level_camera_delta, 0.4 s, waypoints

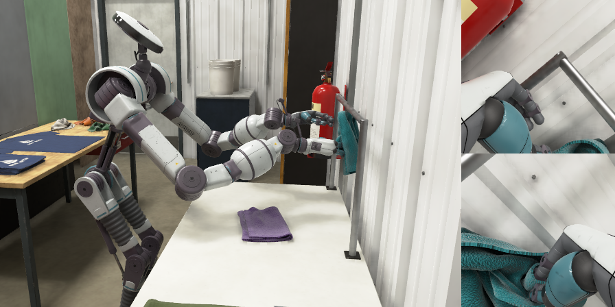R 477 437 1721, 78 26 57, 59 -1 -81, 0, tips 20 49 154, 31 63 155, 5 62 154. L 441 351 1868, 68 11 -73, -73 3 -68, 35, tips 21 -30 153, 30 -85 155, 6 -86 155. Base. Camera 1502, 0 26 97, 100 0 0

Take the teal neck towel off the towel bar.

R500500500500500500500t505537483i497475488m502489494 L510504490496500501501t500500500i500500500m500500500 B500500500
